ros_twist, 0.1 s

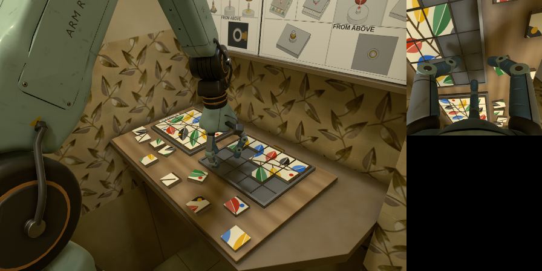R 445 26 870, 2 -6 -100, -53 85 -6, 56, tips 0 -36 147, 31 18 146, -32 18 146. Base. Camera -68 -288 1294, 70 50 -51, 54 -84 -9

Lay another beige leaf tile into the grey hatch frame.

twist: {linear: {x: -0.148, y: 0.129, z: -0.033}, angular: {x: 0.14, y: -0.03, z: -1.24}}
gripper: {position: 0.057}
thumb: {thumb_x: 0.000, thumb_y: 0.000, thumb_z: 0.000}
index: {index_x: 0.000, index_y: 0.000, index_z: 0.000}
middle: {middle_x: 0.000, middle_y: 0.000, middle_z: 0.000}
cmd_vel: {linear: {x: 0.000, y: 0.000}, angular: {z: 0.00}}
